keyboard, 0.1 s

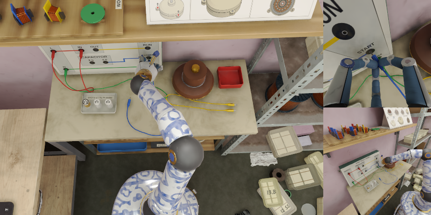R -60 1005 594, 7 68 73, 51 60 -61, 6, tips 0 -8 130, 12 6 134, -12 3 134. Base. Camera 1129, 0 93 36, 100 1 0

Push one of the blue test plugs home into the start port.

> a1 w1 x6
